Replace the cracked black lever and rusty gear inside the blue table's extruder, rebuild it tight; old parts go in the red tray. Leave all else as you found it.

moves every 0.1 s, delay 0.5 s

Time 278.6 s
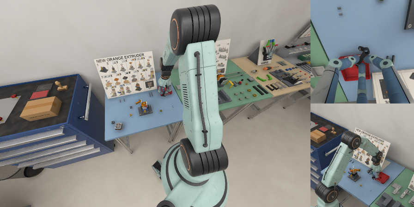C554 R516654387500600500401500516012t500484647i511506647m489505646e523529326

R504502513500477500500
R502504507500487500500
R501503503500494500500
hold
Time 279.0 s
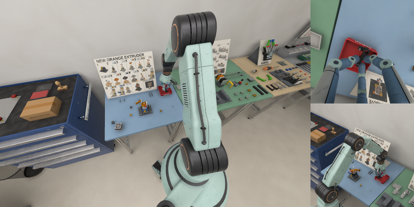C554 R519653397500600500408500460012t500484647i511506647m489505646e525533331

hold
R500508500
R500516501
R500519501
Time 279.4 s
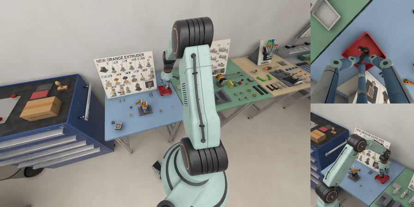C554 R520655400500600499421500439012t500484647i511506647m489505646e525536333

R500517500
R500510500
hold
hold
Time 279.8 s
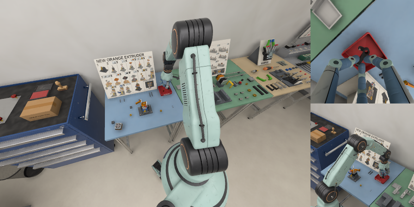C554 R520658401500600499420500439012t500484647i511506647m489505646e525538335

R500500500
hold
R500501500
R500501500
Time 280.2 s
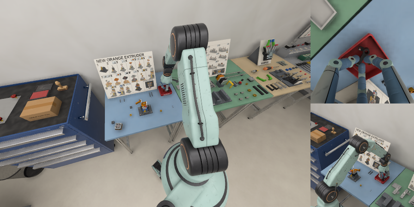C554 R520663401500600500420500439012t500484647i511506647m489505646e525541337

R500502500
hold
R500502500
hold
R500501500
R500501500
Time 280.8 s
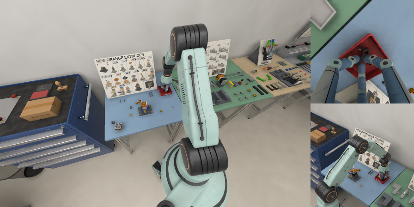C554 R520663401500600500420500439012t500484647i511506647m489505646e525541337

hold
hold
hold
Rt500497500i502501500m498501500
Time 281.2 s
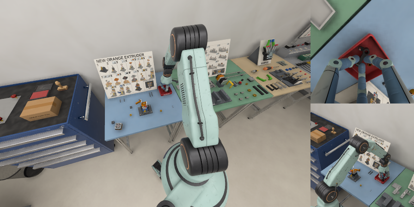C554 R520664401500600500420500439012t500484647i511506647m489505646e525541337

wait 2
Rt500497500i502501500m498501500
Ri502501500m498502500
Rt500497500i502502500
Rt500497500i502502500m498502500
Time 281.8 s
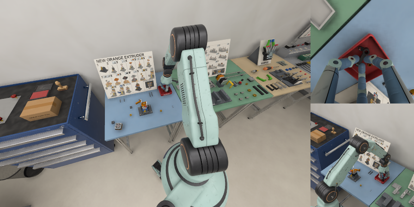C554 R520664401500600500420500439014t500482647i512506646m488506646e525541337

Rt500498500i502502500m498502500
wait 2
R500494500
R500488500
R500482500
R500481499
R500487500
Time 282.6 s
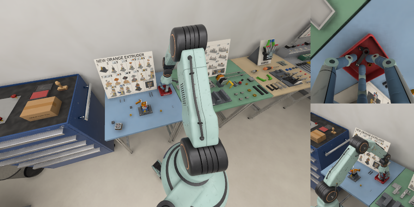C554 R520664401500600500420500439024t500477647i516509646m484509646e525541337

hold
hold
R500500500
R499500499500501500500
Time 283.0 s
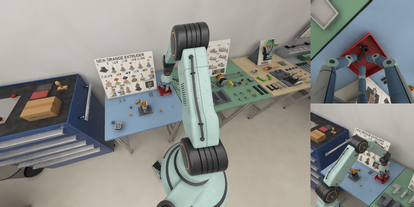C554 R520657401500600500420500439024t500477647i516509646m484509646e525538334

R495499497500508500500
R491499495500517500500
R485499492500527500500
R481498489500535500500
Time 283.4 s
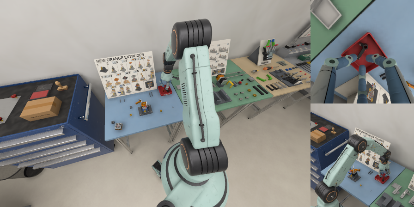C554 R520656401500600500420500439024t500477647i516509646m484509646e525537334

R478498487500538500500
R479498487500538500500
R479498488500538501500
R478498488500539501500
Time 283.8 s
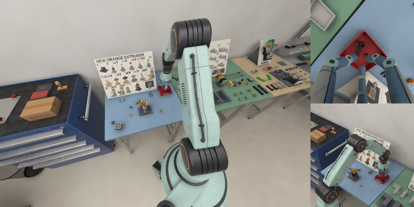C554 R517656399500600500411500455024t500477647i516509646m484509646e523536333

R479498488500539500500
R479498488500539500500
R478499488500538501500
R478500487500539501500
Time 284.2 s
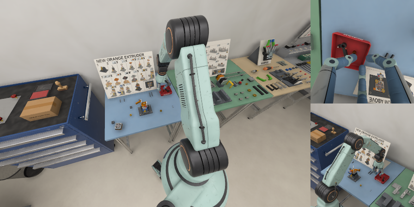C554 R506655393500600500402500518024t500477647i516509646m484509646e519533329

R478500487499539501500
R479500488500539501500
R479500488500539501500
R478500488500539501500
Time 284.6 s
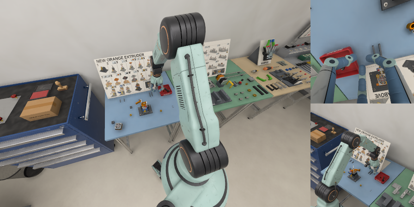C554 R498654388501600500423500564024t500477647i516509646m484509646e515532326

R479501488499538500500
R479501488499539500500
R479502488500539501500
R479502487500539501500
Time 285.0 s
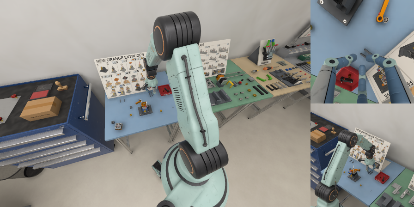C554 R488654382500600500479500598024t500477647i516509646m484509646e511531323

R480503488500537500500
R481504490500533500500
R487506493500524501500
R493507496500513501500
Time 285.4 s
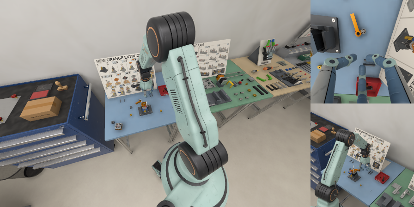C554 R479655377500600500530500595024t500477647i516509646m484509646e506531321

R497505498500505500500
hold
R500500500500500500500
hold
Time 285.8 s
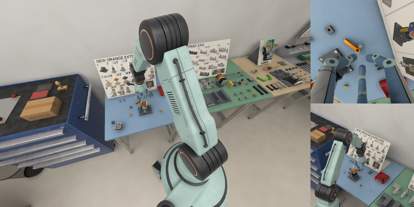C554 R471657372500600500576500565024t500477647i516509646m484509646e503531320

Rt500488500i494497500m506496500
Rt500468500
Rt500465500
Rt500473499
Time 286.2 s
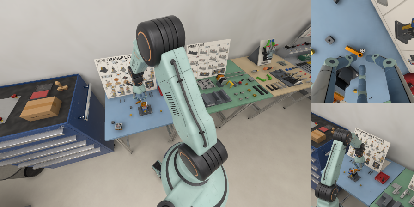C554 R470658372500600500579500562024t500477647i516509646m484509646e502532320

Rt500487499m501500500
hold
hold
hold
hold
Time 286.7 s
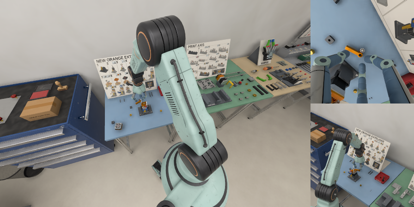C554 R470658372500600500579500562038t500443647i511506647m489506646e502532320

hold
R500507500t500499500
R500514500500501500500
R500516500
R499514500t500499500
R500509500
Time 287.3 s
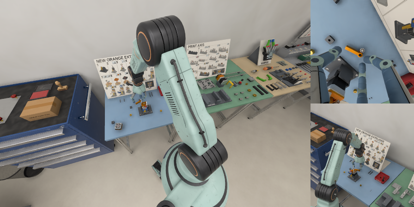C554 R470658372500600500579500562041t500439647i510506646m490506647e502532320

R500503500
Rt500499500
hold
hold
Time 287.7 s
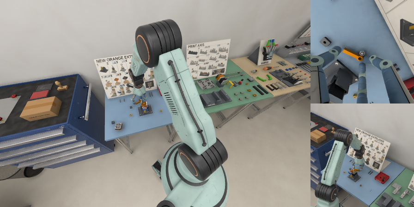C554 R470665371500600500579500561042t500438647i510506646m490506647e500535322

R500501500
hold
R500502500
hold
R500502500
hold
R500500500
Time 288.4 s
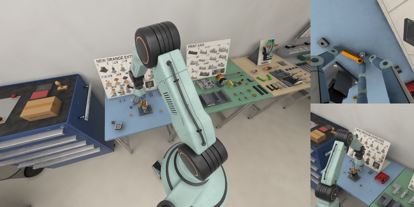C554 R470665371500600500579500561042t500437647i510506646m490506647e500536323

hold
hold
hold
hold
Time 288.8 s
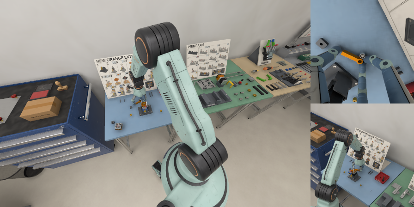C554 R470666371500600500579500561042t500437647i510506646m490506646e500536323

hold
hold
hold
R500499500
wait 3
Rt500506500
hold
Rt500506500
Rt500506500
Rt500506500
Rt500506500
Rt500506500i500499500
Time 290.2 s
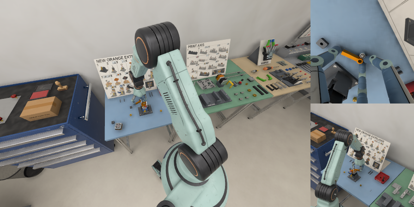C554 R470665371500600500579500561041t500439647i510506646m490506647e500536323

Rt500506500i499497500
Rt500506500i500497500
Rt500506500
Rt500506500i499496499
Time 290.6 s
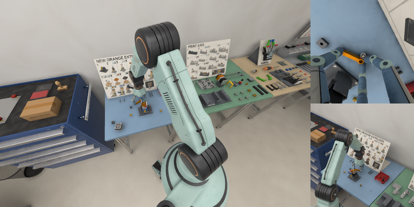C554 R470665371500600500579500561038t500445647i510507647m490507647e500536323

hold
hold
R500498500
R500495500
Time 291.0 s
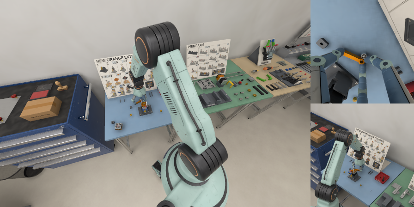C554 R470665371500600500579500561038t500446647i511507647m489508647e500536323

R500491500
R500487500
R500486500
R500487500
